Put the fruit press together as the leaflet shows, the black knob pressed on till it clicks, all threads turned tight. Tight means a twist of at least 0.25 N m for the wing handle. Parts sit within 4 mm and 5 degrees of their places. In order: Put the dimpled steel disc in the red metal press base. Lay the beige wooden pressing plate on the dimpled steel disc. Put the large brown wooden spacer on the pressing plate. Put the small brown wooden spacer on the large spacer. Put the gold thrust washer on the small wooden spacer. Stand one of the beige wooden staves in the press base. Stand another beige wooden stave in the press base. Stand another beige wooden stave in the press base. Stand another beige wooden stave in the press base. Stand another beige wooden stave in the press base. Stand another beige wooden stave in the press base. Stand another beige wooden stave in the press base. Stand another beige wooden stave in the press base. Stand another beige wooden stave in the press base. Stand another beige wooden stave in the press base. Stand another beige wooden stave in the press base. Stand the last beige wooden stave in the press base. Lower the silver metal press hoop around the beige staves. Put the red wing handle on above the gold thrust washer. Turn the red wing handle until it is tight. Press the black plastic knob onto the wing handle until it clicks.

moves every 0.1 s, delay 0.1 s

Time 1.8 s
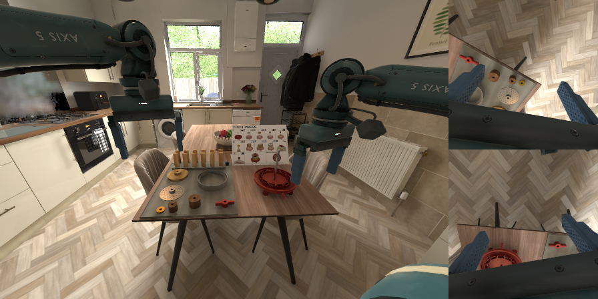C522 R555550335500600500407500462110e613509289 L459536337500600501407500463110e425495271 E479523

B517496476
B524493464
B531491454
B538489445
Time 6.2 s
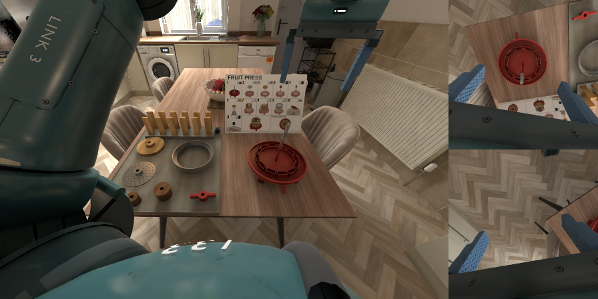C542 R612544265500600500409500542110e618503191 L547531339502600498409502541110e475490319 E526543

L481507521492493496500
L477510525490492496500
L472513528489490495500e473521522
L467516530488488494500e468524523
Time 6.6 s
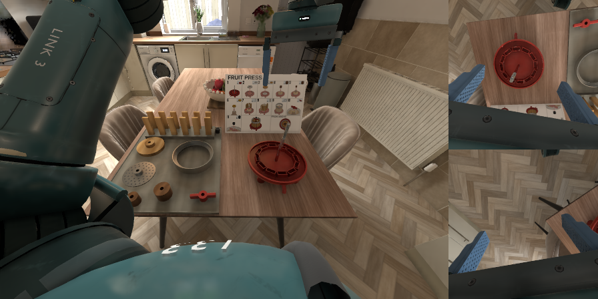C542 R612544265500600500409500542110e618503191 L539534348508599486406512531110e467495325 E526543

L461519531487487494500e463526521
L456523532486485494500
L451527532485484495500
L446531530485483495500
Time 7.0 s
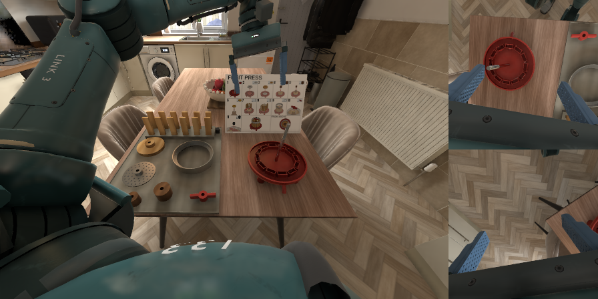C542 R612544265500600500409500542110e618503191 L523542361522593470404525507110e451506334 E526543

L442534527485482495500
L437536523485481495500e452535501
L433537518485480496500e450536495
L430538513486480497500e451533489
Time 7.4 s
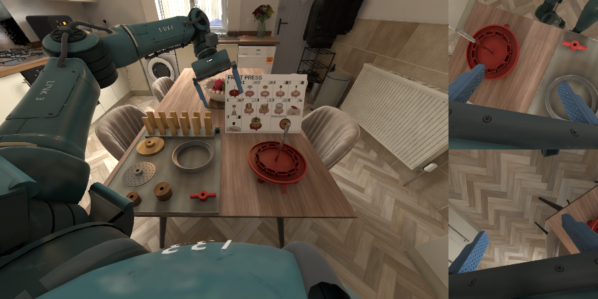C542 R612544265500600500409500542110e618503191 L497557373539582458408531474110e430521337 E526543

L428538507487480498500e452531483
L426537501487479499500
L426535495488479499500
L428531490489480500500
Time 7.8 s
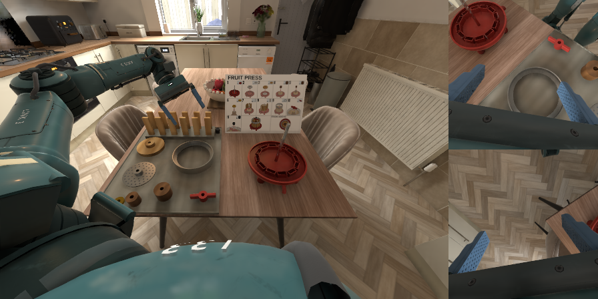C542 R613544265500600500409500542110e618503191 L465573377556571457423526441110e409535329 E526543

L430527486490481501500
L434524482491482501500
L438520479492483501500
L443515477493485502500
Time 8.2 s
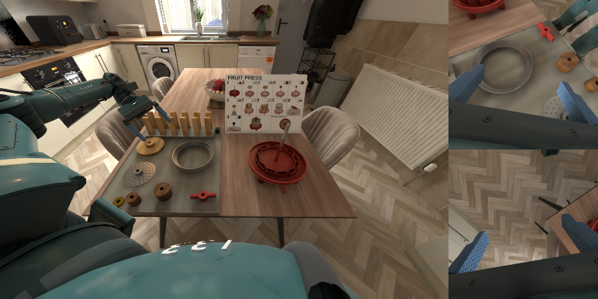C542 R612544265500600500409500542110e618503191 L435586371568564465444515418110e393541315 E526543

L450511477494486503500
L456509478495488503500
L462506480496490502500
L469504483496491502500
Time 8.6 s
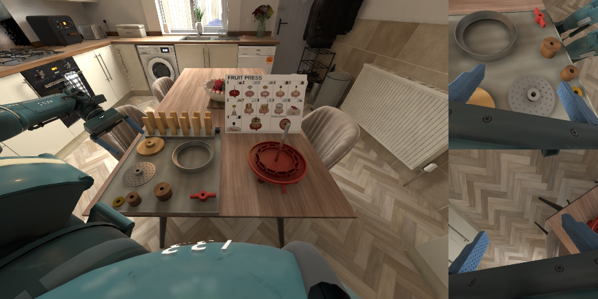C542 R612544265500600500409500542110e618503191 L412592361573564475464505407110e383542302 E526543

L476502486497493502500
L484501490498496501500
L491501494499498501500
hold
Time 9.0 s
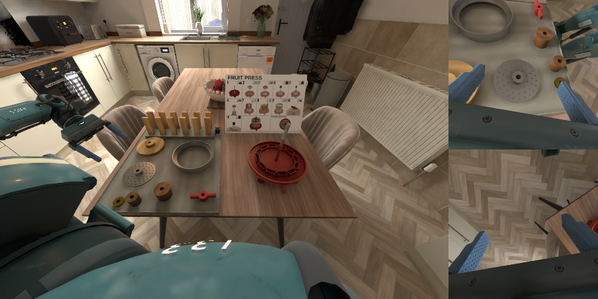C542 R612544265500600500409500542110e618503191 L401593355574564480474500404110e380541295 E526543

hold
L500500500
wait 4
L500500499
hold
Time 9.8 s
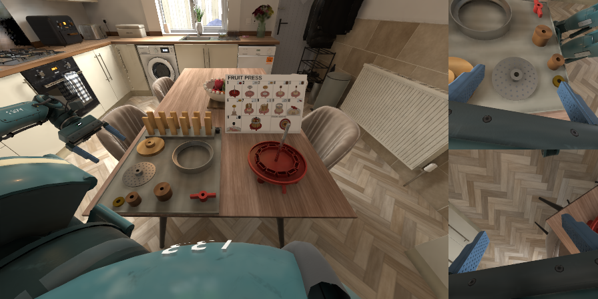C542 R612544265500600500409500542110e618503191 L400593354574565480474500403110e379541294 E526543

hold
hold
L500510501500499500460
L500521501500499500460
L500530501500500500460
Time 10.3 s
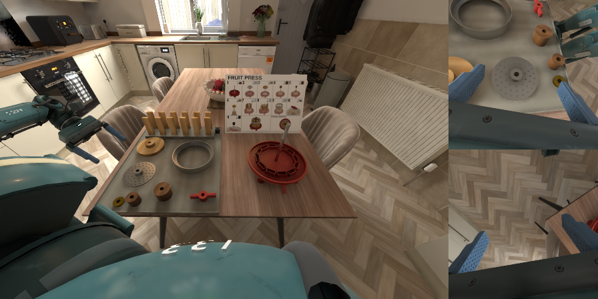C542 R612544265500600500409500542110e618503191 L400595354574565481475500403110e379541294 E526543

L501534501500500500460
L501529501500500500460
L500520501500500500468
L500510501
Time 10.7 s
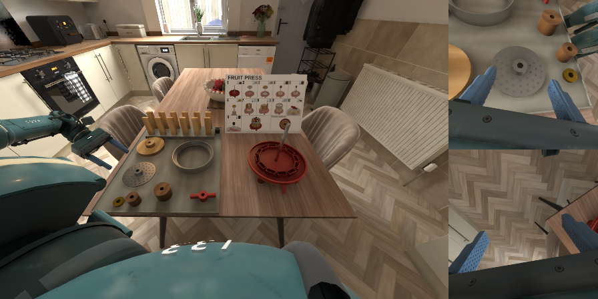C542 R612544265500600500409500542110e618503191 L400608355574564481475500403073e382543299 E526543

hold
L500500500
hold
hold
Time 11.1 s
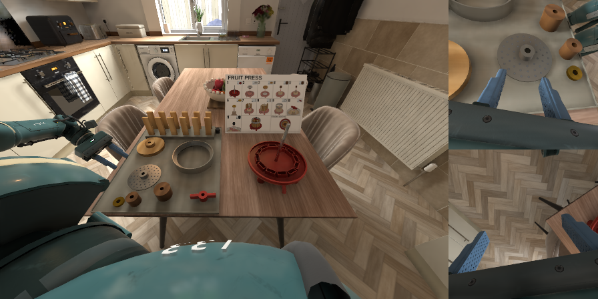C542 R612544265500600500409500542110e618503191 L400610355574564481475500403050e383543301 E526543

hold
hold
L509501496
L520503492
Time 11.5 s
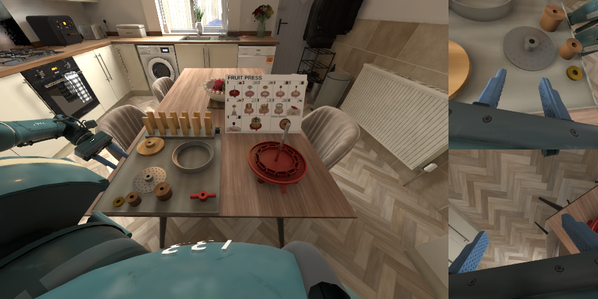C542 R612544265500600500409500542110e618503191 L400610355574564481475500403050e383543301 E526543

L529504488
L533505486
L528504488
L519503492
